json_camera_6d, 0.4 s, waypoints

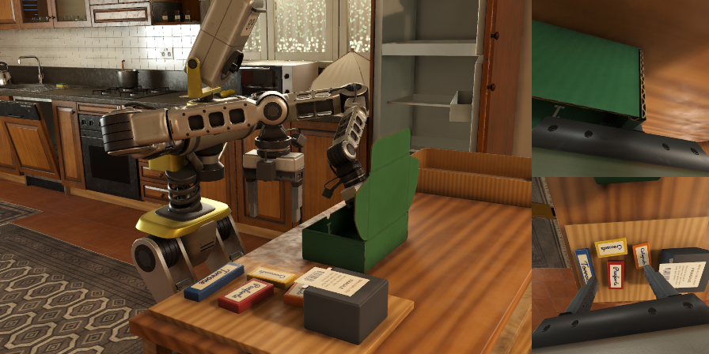R 18 71 1152, 3 97 26, 91 9 -41, 80. L 292 126 1514, 44 89 -7, 57 -22 79, 10. Base. Camera 1405, -3 -97 -26
{"right": {"position": [0.018, 0.071, 1.152], "rotation": [0.423, -0.247, 0.872, 0.906, 0.086, -0.415], "gripper": 0.080}, "left": {"position": [0.292, 0.126, 1.514], "rotation": [-0.687, 0.392, 0.611, 0.575, -0.221, 0.788], "gripper": 0.010}, "base": [0.000, 0.000, 0.000]}

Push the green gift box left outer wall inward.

{"right": {"position": [0.006, 0.093, 1.146], "rotation": [0.467, -0.242, 0.850, 0.884, 0.098, -0.457], "gripper": 0.077}, "left": {"position": [0.285, 0.105, 1.513], "rotation": [-0.700, 0.362, 0.615, 0.575, -0.225, 0.787], "gripper": 0.031}, "base": [0.000, 0.000, 0.000]}
